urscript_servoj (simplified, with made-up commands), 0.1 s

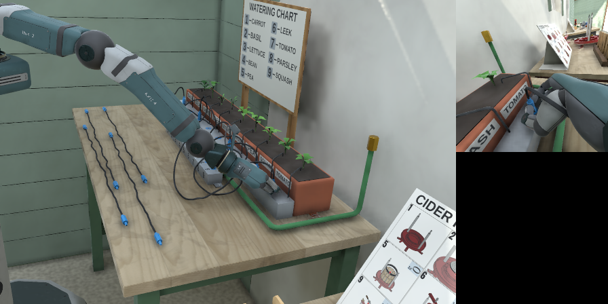R joints 73 92 41 -14 67, 341 -778 879, 70 -39 -59, -50 -87 -2, 2, tips 20 35 106, 18 59 109, 7 45 64. Torso joints 771. Base. Camera -662 -1162 1427, 81 43 -39, 49 -87 6
servoj([1.2688, 1.6049, 0.7193, -0.2442, 1.1692])
rq_move(250)
set_thumb([0.020, 0.035, 0.106])
set_index([0.018, 0.059, 0.109])
set_middle([0.007, 0.045, 0.064])
set_torso([0.771])
set_base([0.000, 0.000, 0.0000])

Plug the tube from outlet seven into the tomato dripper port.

servoj([1.2684, 1.6017, 0.7212, -0.2365, 1.1734])
rq_move(237)
set_thumb([0.018, 0.030, 0.107])
set_index([0.018, 0.064, 0.108])
set_middle([0.007, 0.044, 0.074])
set_base([0.000, 0.000, 0.0003])
